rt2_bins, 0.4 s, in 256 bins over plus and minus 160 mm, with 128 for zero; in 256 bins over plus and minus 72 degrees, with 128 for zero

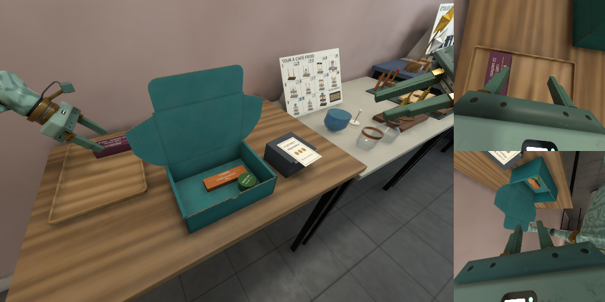R 550 -181 304, 0 86 -52, -90 -23 -38, 30. L 528 498 113, 34 -47 -81, -81 -58 0, 80. Base. Head 14 42. Camera 203 20 455, 72 18 -67, 24 -97 0

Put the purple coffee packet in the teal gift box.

0 144 128 141 131 162 109 186 165 169 113 130 129 131 70 128 128 128 128 128
